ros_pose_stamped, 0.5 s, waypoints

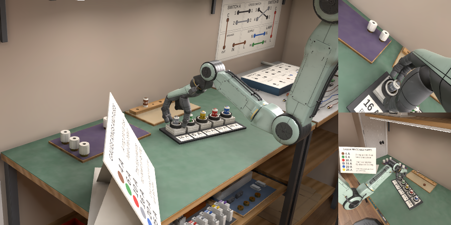R 589 -75 56, 0 0 -100, 99 -14 0, 53, tips 19 19 149, 31 91 150, 8 92 150, -13 49 73. Base. Camera -130 1282 723, 45 -81 -38, -86 -51 8
pose: {position: {x: 0.5886, y: -0.0754, z: 0.0559}, orientation: {x: 0.754, y: 0.657, z: 0.001, w: 0.000}}
gripper: {position: 0.0532}
thumb: {thumb_x: 0.0193, thumb_y: 0.0191, thumb_z: 0.1486}
index: {index_x: 0.0313, index_y: 0.0910, index_z: 0.1497}
middle: {middle_x: 0.0078, middle_y: 0.0919, middle_z: 0.1500}
ring: {ring_x: -0.0135, ring_y: 0.0494, ring_z: 0.0726}
base: {forward: 0.0000, left: 0.0000, turn_left: 0.000}

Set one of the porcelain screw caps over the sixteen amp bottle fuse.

pose: {position: {x: 0.5891, y: -0.0754, z: 0.0748}, orientation: {x: 0.754, y: 0.657, z: 0.001, w: 0.000}}
gripper: {position: 0.0508}
thumb: {thumb_x: 0.0194, thumb_y: 0.0202, thumb_z: 0.1486}
index: {index_x: 0.0312, index_y: 0.0907, index_z: 0.1498}
middle: {middle_x: 0.0081, middle_y: 0.0907, middle_z: 0.1500}
ring: {ring_x: -0.0135, ring_y: 0.0485, ring_z: 0.0789}
base: {forward: 0.0001, left: 0.0000, turn_left: 0.000}
